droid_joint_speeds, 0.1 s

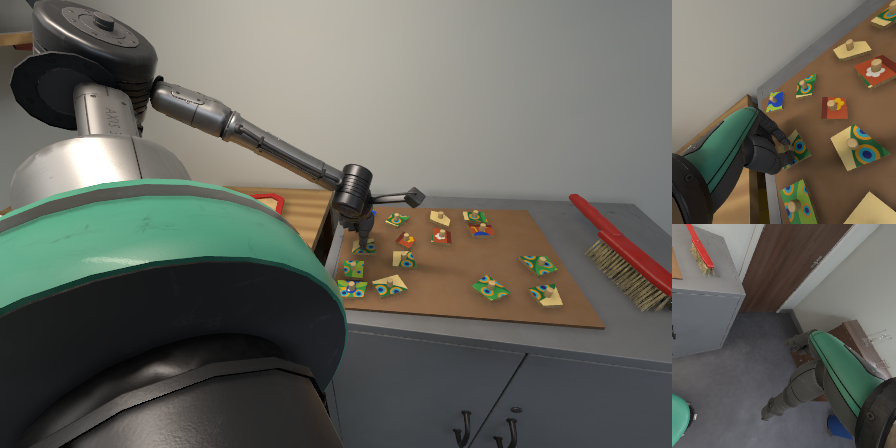R joints 108 96 -58 138 -82 94 -138, 320 -300 1204, -1 0 -100, 100 0 -1, 96, tips 15 -12 123, 21 106 124, 4 106 125, -13 107 122, -28 104 102. L joints 18 116 -42 129 49 -56 107, 355 490 933, 0 1 -100, -58 -82 -1, 1, tips 15 -34 124, 16 -57 126, 6 -44 71, -9 -40 63, -21 -39 57. Torso joints 287. Base. Head 60 35. Camera 80 77 1357, 36 71 -60, 86 -50 -7

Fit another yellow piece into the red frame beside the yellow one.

[0.00, 0.01, 0.00, 0.00, 0.00, 0.00, 0.00, 0.00, 0.000, 0.000, 0.000, 0.000, 0.000, 0.000, 0.000, 0.000, 0.000, 0.000, 0.000, 0.000, 0.000, 0.000, 0.000, 0.25, 0.43, 0.02, 0.10, 0.50, 0.17, -0.32, 1.00, 0.000, 0.000, 0.000, 0.000, 0.000, 0.000, 0.000, 0.000, 0.000, 0.000, 0.000, 0.000, -0.002, -0.011, -0.008, 0.000, 0.000, 0.000, 0.00, 0.00, 0.00]
